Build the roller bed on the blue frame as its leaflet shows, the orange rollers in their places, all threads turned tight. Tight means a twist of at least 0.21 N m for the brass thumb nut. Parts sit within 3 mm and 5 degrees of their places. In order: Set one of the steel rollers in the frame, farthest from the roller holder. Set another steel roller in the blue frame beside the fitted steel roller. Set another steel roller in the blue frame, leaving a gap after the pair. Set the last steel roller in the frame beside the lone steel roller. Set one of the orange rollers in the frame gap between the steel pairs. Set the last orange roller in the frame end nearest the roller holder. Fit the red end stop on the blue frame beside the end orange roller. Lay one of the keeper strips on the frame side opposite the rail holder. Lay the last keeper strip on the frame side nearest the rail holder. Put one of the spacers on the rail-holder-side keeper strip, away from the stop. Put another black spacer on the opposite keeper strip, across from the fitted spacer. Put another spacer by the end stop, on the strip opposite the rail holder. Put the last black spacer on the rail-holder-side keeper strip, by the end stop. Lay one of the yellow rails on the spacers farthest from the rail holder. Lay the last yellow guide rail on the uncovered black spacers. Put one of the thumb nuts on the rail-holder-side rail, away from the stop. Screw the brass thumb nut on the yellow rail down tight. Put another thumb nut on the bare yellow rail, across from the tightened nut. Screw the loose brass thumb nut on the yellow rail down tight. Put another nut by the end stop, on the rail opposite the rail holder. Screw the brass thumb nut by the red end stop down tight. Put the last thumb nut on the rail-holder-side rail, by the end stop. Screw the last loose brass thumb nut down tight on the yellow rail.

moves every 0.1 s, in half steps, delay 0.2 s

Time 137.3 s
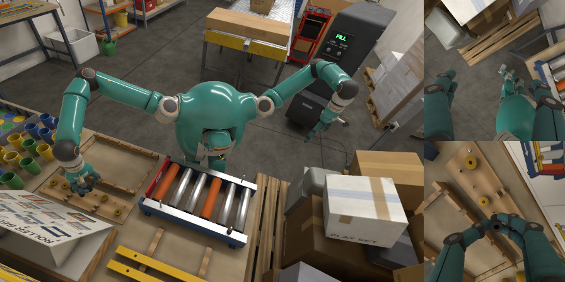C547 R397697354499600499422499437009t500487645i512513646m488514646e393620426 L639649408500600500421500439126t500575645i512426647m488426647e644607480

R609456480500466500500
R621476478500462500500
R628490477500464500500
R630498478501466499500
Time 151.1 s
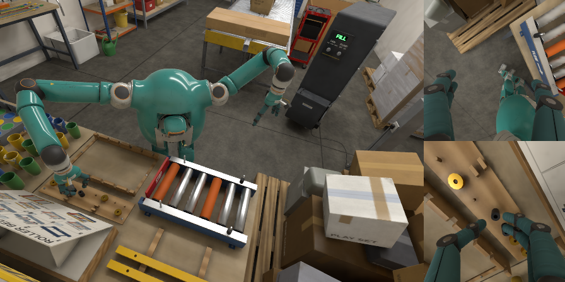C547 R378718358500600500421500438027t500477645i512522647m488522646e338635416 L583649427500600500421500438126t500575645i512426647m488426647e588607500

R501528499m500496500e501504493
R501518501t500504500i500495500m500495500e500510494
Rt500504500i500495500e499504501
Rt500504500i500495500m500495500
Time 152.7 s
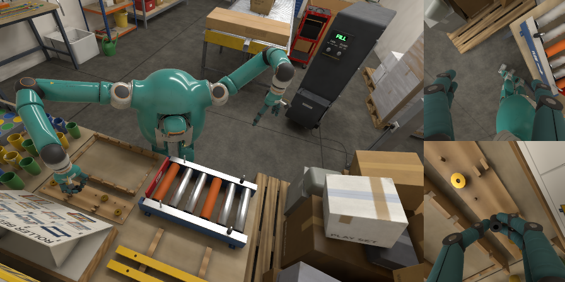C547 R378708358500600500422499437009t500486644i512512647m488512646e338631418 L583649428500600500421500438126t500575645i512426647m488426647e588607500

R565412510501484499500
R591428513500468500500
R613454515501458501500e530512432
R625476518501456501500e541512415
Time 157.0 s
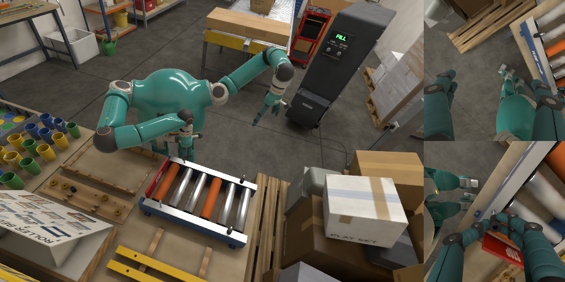C547 R490700401503600495536494407009t500485645i512511646m488512646e425643367 L583649427500600500421500438126t500575645i512426647m488426647e588607500

R500532500
R500522500
R500514500
hold
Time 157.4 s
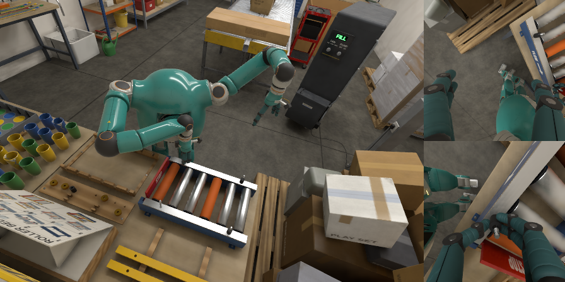C547 R490707401503600495536494407009t500485645i512511646m488512646e425647367 L583649428500600500421500438126t500575645i512426647m488426647e588607500

hold
hold
Rt500504499i500497499m500497499
Rt500501500i500499500m500499500
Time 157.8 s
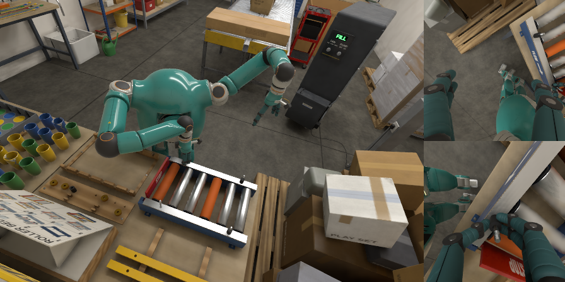C547 R490708401503600495536494407009t500485645i512511646m488512646e425647367 L583649428500600500421500438126t500575645i512426647m488426647e588607500

Rt500498500i500502500m500502500
R500502500t500497500i500503500m500503500
Rt500496500i500504500m500504500
Rt500493500i500509500m500508500
Rt500495500
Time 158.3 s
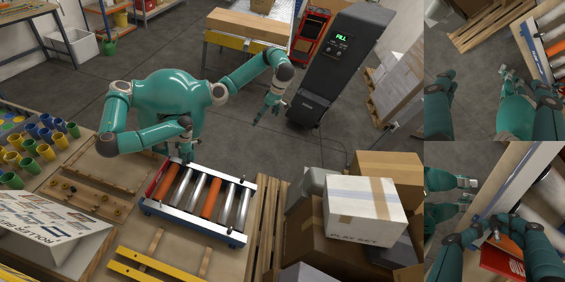C547 R490708401503600495536494407015t500483645i512514646m488515646e425647367 L583649428500600500421500438126t500575645i512426647m488426647e588607500

hold
hold
Rt500499500
hold
hold
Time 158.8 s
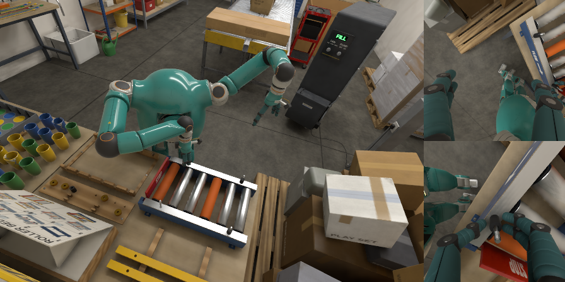C547 R490708401503600495536494407027t500477645i512522646m488522646e425647367 L583649428500600500421500438126t500575645i512426647m488426647e588607500

R500472500e500474500
R500442500
R499414499
R490406493501504501500
R459426474501522501500i500499500
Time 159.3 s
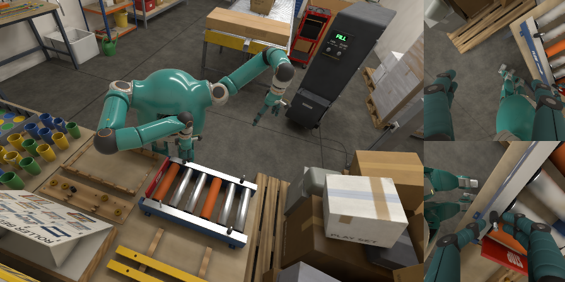C547 R490697401503600495536494407028t500477645i512522646m488522646e425640367 L583649428500600500421500438126t500575645i512426647m488426647e588607500

R426458453503544500500
R401482438504558499500
R391494431504564499500
R390500432503564500500
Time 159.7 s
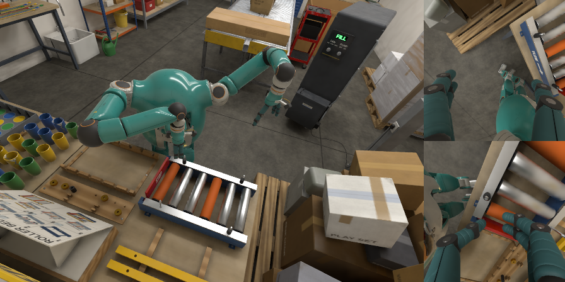C547 R477686392502600496509496400027t500477645i512521646m488522646e407634367 L583649427500600500421500438126t500575645i512426647m488426647e588607500

R390500432503566500500e372496537
R387500435504566501500e378494549
R385500441504566501500e385494558
R380500448503566500500
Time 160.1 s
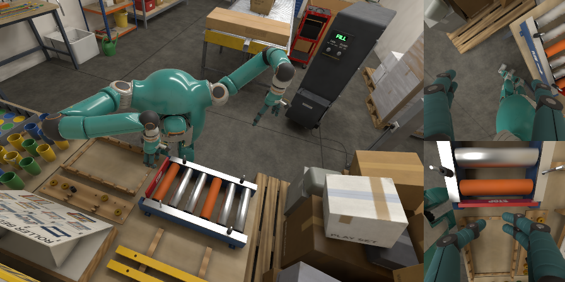C547 R452686377500600499461499408027t500477645i512521646m488522646e379634374 L583649428500600500421500438126t500575645i512426647m488426647e588607501

R378500454501566501500
R375500462501566501500
R374500469500566500500
R371500478500566500500
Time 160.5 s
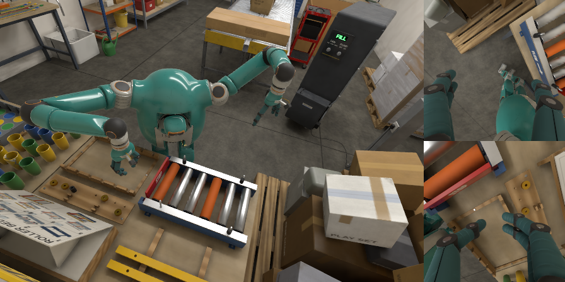C547 R426686367500600501422500437027t500477645i512521646m488522646e356633390 L583649427500600500421500438126t500575645i512426647m488426647e588607500

R371500484499566501500
R371500489499564501500
R370500493500566500500
R370506496500572500500
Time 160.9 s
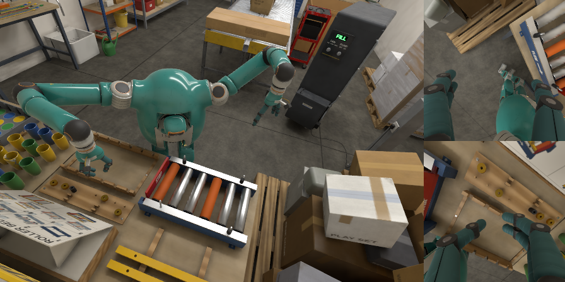C547 R399686363500600500402500481027t500477645i512521646m488522646e342630411 L583649428500600500421500438126t500575645i512426647m488426647e588607501

R378514496500574500500
R400536497500560503500
R425558497500542503500
R453578496501526501500
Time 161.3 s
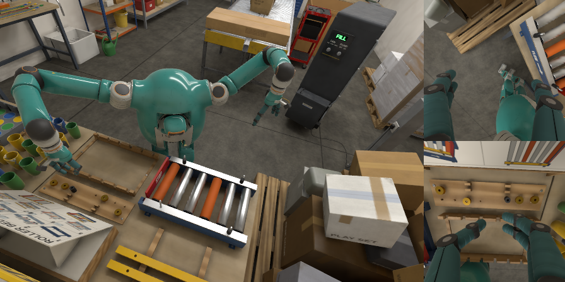C547 R373690362500600500405500531027t500477645i512521646m488522646e337625427 L583649428500600500421500438126t500575645i512426647m488426647e588607501

R476588499500518500500
R492576500499512501500
R499554501499506501500
R500528500
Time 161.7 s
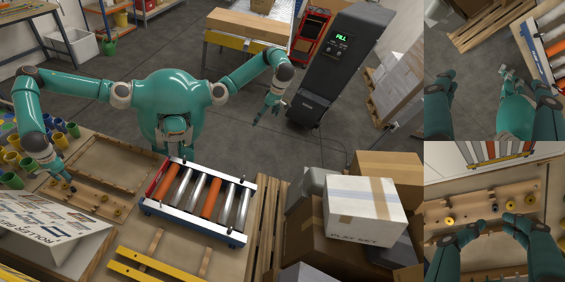C547 R366707362500600501411499545027t500477645i512521646m488522646e337627426 L583649427500600500421500438126t500575645i512426647m488426647e588607500

R500510500500502500500
hold
hold
hold
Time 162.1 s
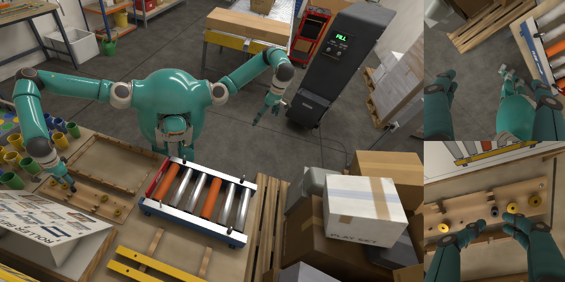C547 R366710362499600501412499547027t500477645i512521646m488522646e337628426 L583649428500600500421500438126t500575645i512426647m488426647e588607500

R503522500
R503546500499500499500
R501556501
R500552500t500504500i500496500m500497500
R500544500m500496500
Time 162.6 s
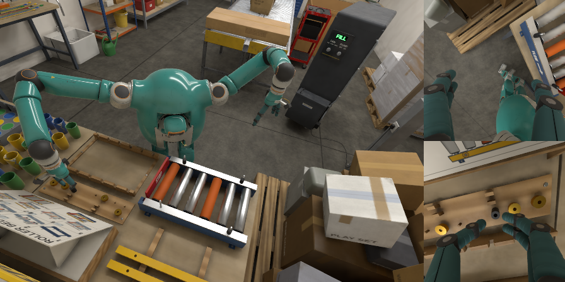C547 R367717362500600500412500547027t500477645i512521646m488522646e337630423 L583649428500600500421500438126t500575645i512426647m488426647e588607500

R500532500t500504500i500496500m500496500
R500516500t500504500i500496500m500496500
Rt500504500i500496500m500496500
Rt500504500i500496500m500496500
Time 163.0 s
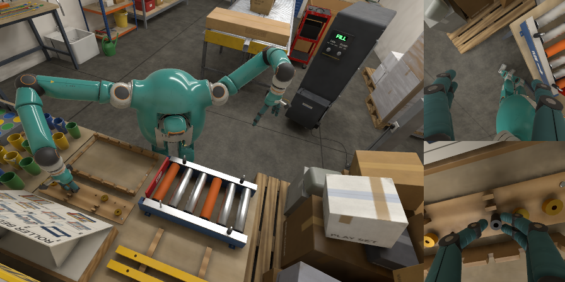C547 R367725362500600500412500547020t500481645i512517646m488518646e337632421 L583649427500600500421500438126t500575645i512426647m488426647e588607500

Rt500504500i500496500m500496500
Rt500504500i500496500m500496500
Rt500499500i500500501m500495500
Rt500502499i500499499m500499499
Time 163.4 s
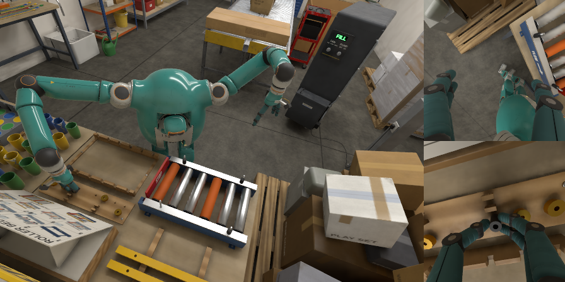C547 R367725362500600500412500547012t500485645i512514647m488514646e337632421 L583649428500600500421500438126t500575645i512426647m488426647e588607500

Rt500505497i500496498m500497498
R500496500t500508497
R500472500t500506498
R500442500m500497499
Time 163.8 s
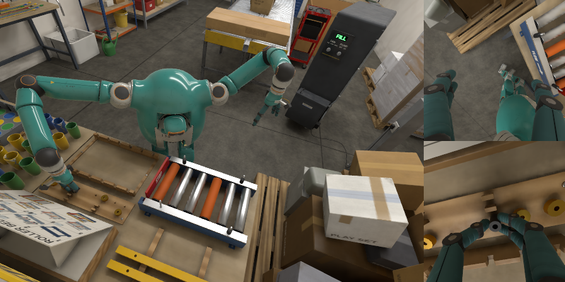C547 R367725362500600500412500547011t500485645i512513646m488513646e337632421 L583649428500600500421500438126t500575645i512426647m488426647e588607500

R503412500i500496499m500496499
R508396500
R523394497
R540400494500498500500t500506498i500495498m500495498
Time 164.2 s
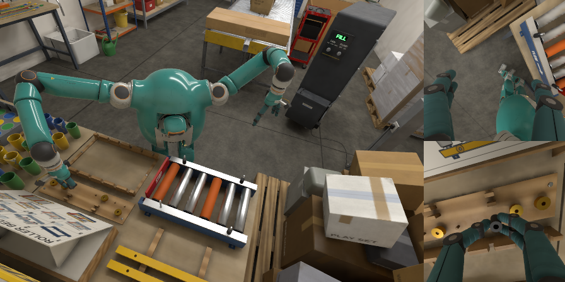C547 R367711362500600500412500547010t500486645i512513646m488513646e337627426 L583649428500600500421500438126t500575645i512426647m488426647e588607500

R562414488500492500500t500507498i500494498
R586432483501484501500t500507497m500494498
R610456479501478501500
R624476476500474500500t500507497i500494498
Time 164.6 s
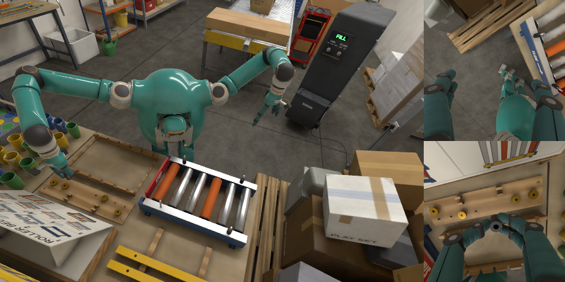C547 R377691360500600499410500544009t500486645i512513646m488513646e338628421 L583649428500600500421500438126t500575645i512426647m488426647e588607500

R631492474500474500500e546534392
R634498474500476500500e563528389
R633500475500476500500e576526393
R633500475500478500500e585524401
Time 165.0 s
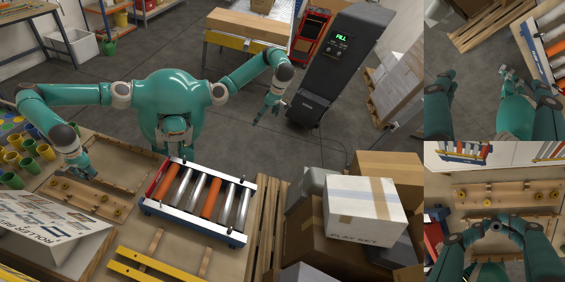C547 R404686355500600500404500526009t500487645i512513646m488513646e349635398 L583650427500600500421500438126t500575645i512426647m488426647e588607500

R633504475500478500500e598520408
R633502475500478500500
R633500475499478499500
R631502477500478500500
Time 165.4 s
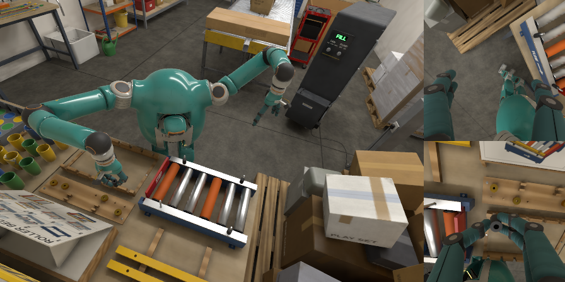C547 R433687350499600500400499510009t500487645i512513646m488513646e370639379 L583649428500600500421500438126t500575645i512426647m488426647e588607501

R630502475500478500500
R620502477499478499500
R593502484499484499500
R561500489499490499500
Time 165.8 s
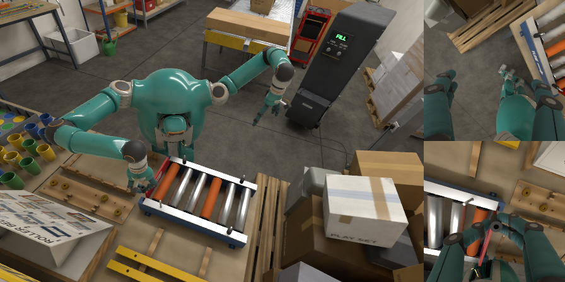C547 R461687345499600501400499494009t500487645i512513646m488513646e395641368 L583649427500600500421500438126t500575645i512426647m488426647e588607500

R528500494499494499500
R508500497
hold
hold
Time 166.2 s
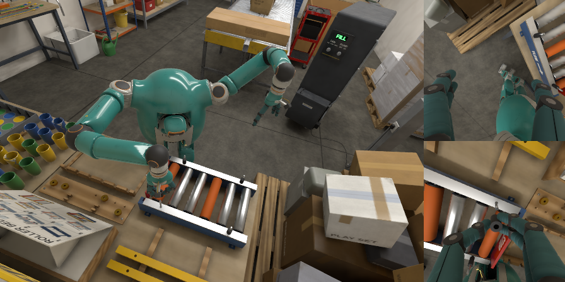C547 R472687343500600500401500486009t500487645i512513646m488513646e403641367 L583649428500600500421500438126t500575645i512426647m488426647e588607500

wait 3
R497510494499500501500
R496520487499500504500
R497524486499500504500
R497522489499500504500
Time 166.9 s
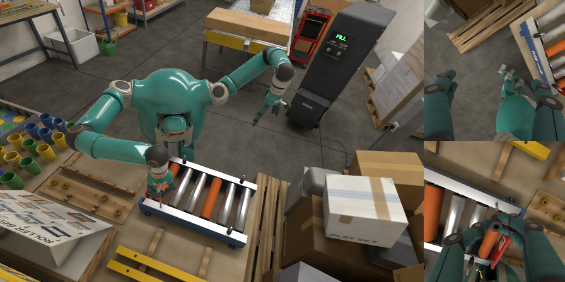C547 R471688342499600499401499486009t500487645i512513646m488513646e403642367 L583649428500600500421500438126t500575645i512426647m488426647e588607500

R497518494
R499514499
R500512500
R500512500
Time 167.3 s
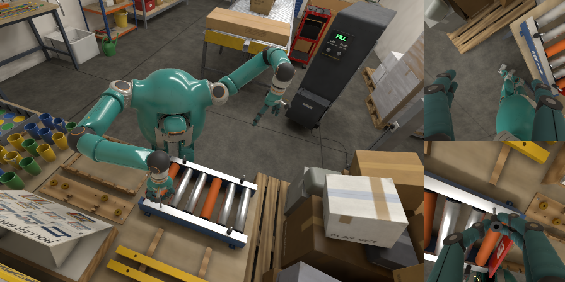C547 R471693340497600499401497487009t500487645i512513646m488513646e404643366 L583649428500600500421500438126t500575645i512426647m488426647e588607500

hold
hold
hold
R501516501
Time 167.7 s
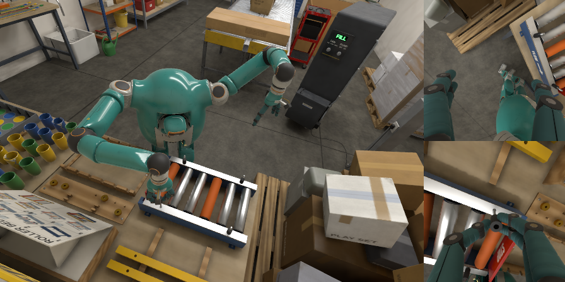C547 R471695340497600499401497487009t500487645i512513646m488513646e404644366 L583649427500600500421500438126t500575645i512426647m488426647e588607500

R503534500
R501546499
R501544499499500499500
R500538500
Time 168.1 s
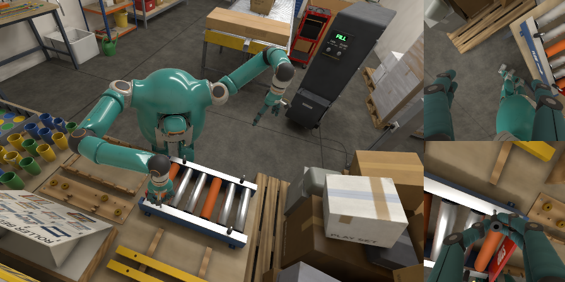C547 R471699340497600499401497487009t500487645i512513646m488513646e404647366 L583649428500600500421500438126t500575645i512426647m488426647e588607500

R500530500
R500522500
R500516500
hold
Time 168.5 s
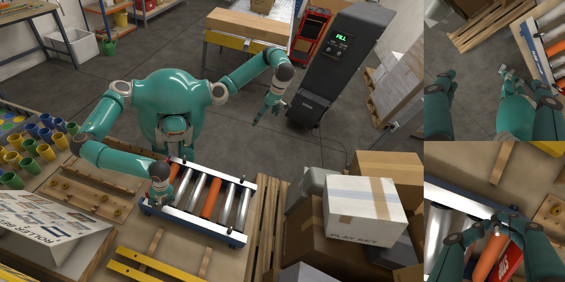C547 R471707340497600498401497487009t500487645i512513646m488513646e403651366 L583649428500600500421500438126t500575645i512426647m488426647e588607500

hold
hold
Rt500503499i500497499m500497499
Rt500500499i500499500m500499500
Rt500498500i500502500m500502500
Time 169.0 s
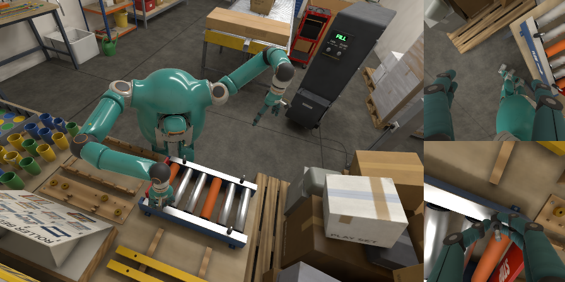C547 R471708340497600498401497487010t500486645i512513647m488513646e403651366 L583649428500600500421500438126t500575645i512426647m488426647e588607500

Rt500497500i500503500m500503500
Rt500497500i500504500m500504500
Rt500494500i500508500m500507500
Rt500494500
Rt500495501i500505500
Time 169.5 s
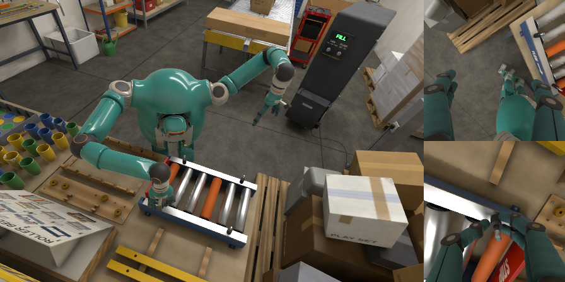C547 R471708340497600498401497487018t500482645i512517647m488517646e403651366 L583649428500600500421500438126t500575645i512426647m488426647e588607500

hold
hold
R500486500
R500462500
R500434500
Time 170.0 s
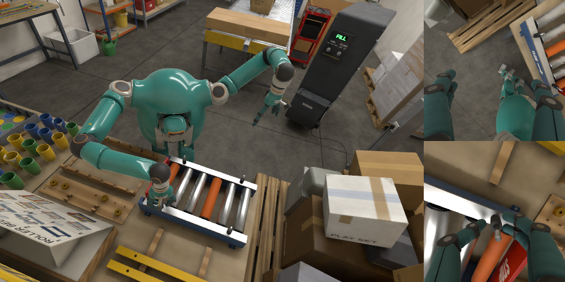C547 R471708340497600498401497487028t500477646i512522647m488522646e403651366 L583649428500600500421500438126t500575645i512426647m488426647e588607500

R501412501
R501412501
R500432500
R500460500
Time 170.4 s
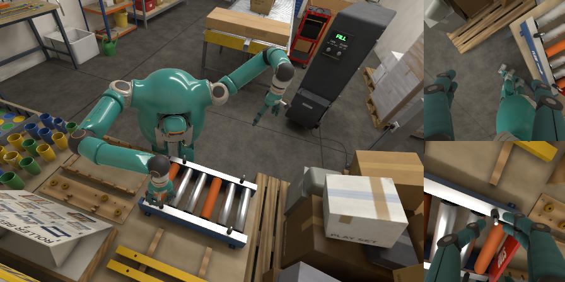C547 R471693340498600498401497487028t500477646i512522647m488522646e404642367 L583649428500600500421500438126t500575645i512426647m488426647e588607501

hold
hold
hold
R500500500
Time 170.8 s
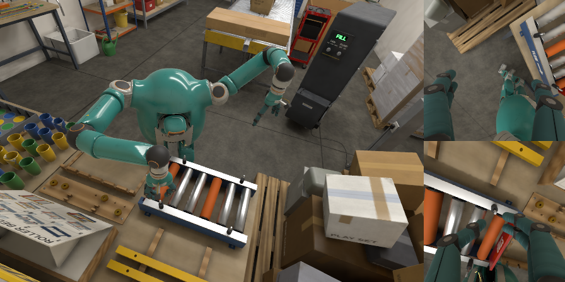C547 R471686340497600498401497487028t500477646i512522647m488522646e405640367 L583649427500600500421500438126t500575645i512426647m488426647e588607500

hold
B503503503
B507509508
B512516514
B517522519
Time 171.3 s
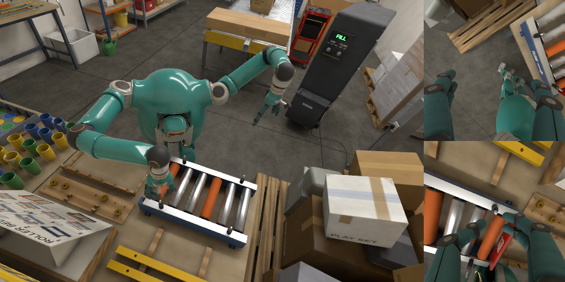C547 R473685340498600498401497486028t500477646i512522647m488522646e407640365 L584649428500600500422500437126t500575645i512426647m488426647e589607501

B522527524
B525531528
B526534531
B527536532
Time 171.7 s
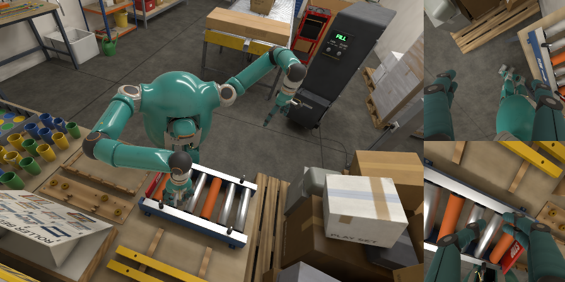C547 R495686334498600498402497479028t500477646i512522647m488522646e427640355 L600649430500600500426500432126t500575645i512426647m488426647e599607503

B528537532
B527535532
B526533530
B523530527
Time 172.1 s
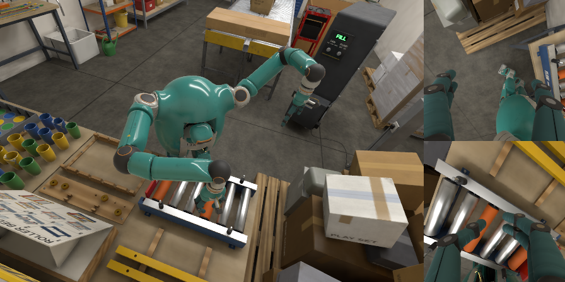C547 R526686329498600498405497470028t500477646i512522647m488522646e456640344 L621649435500600500433500426126t500575645i512426647m488426647e613607507

B520526523
B516520519
B511514513
B506508507
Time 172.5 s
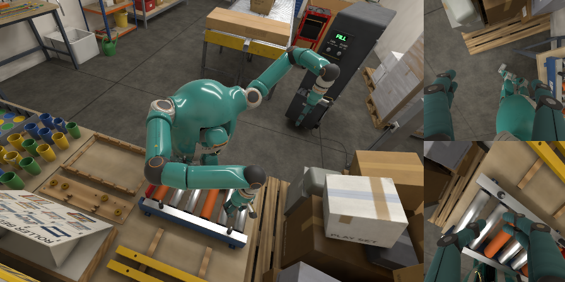C547 R549686327498600498407497463028t500477646i512522647m488522646e478640337 L637650439500600500439500421126t500575645i512426647m488426647e623607511

hold
hold
hold
hold
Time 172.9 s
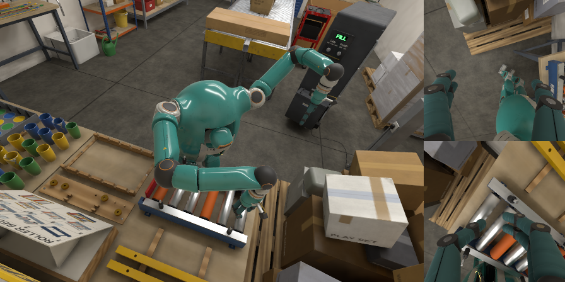C547 R553686327498600498408497462028t500477646i512522647m488522646e482640336 L639649440500600500440500420126t500575645i512426647m488426647e625607512

hold
hold
hold
hold
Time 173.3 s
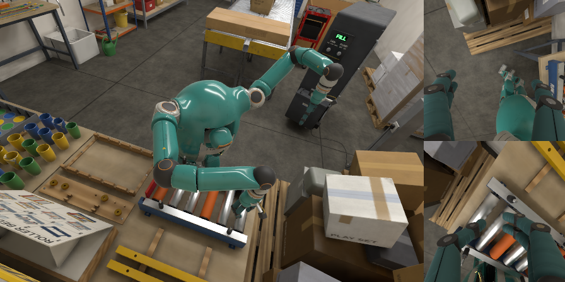C547 R553686327498600498408497462028t500477646i512522647m488522646e482640336 L639649440500600500440500420126t500575645i512426647m488426647e625607512

R474500489500520500500t500496500i500503500m500504500
R446502475500542500500
R413504460501566499500i500503500
R390504452501582499500
R379504447501592499500
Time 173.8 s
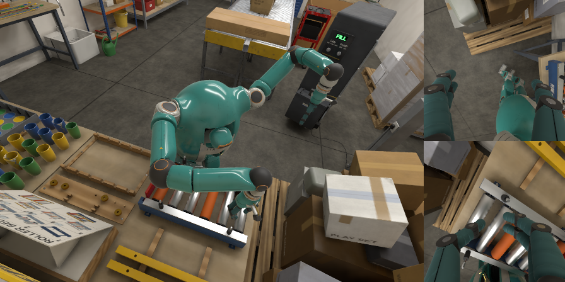C547 R545686324497600498402497481033t500474646i512524647m488525646e472640335 L639649440500600500440500420126t500575645i512426647m488426647e625607512

R380502448501592499500
R379504447501594501500
R378504445501596501500
R379504447500594500500
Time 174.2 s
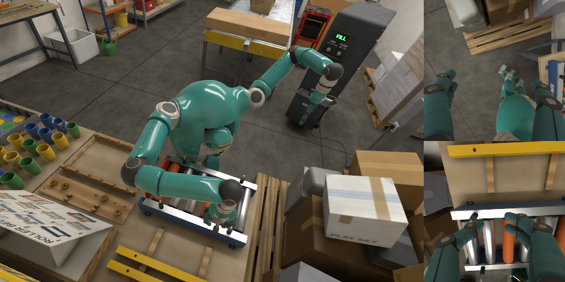C547 R520687313498600501412498547035t500473646i512525647m488526646e450640337 L639649440500600500440500420126t500575645i512426647m488426647e625607512

R378504445500594500500
R379504447501594499500
R382504447503592500500
R389504451501592501500
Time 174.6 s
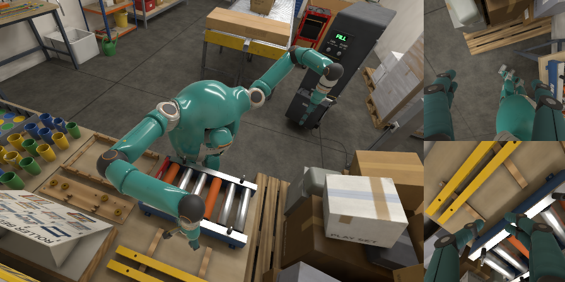C547 R494688301499600503463497593035t500473646i512525647m488526646e433639343 L638649440500600500440500420126t500575645i512426647m488426647e625607512

R403508456500584500500
R436518471500556500500
R464526485499526501500
R486520495499508501500
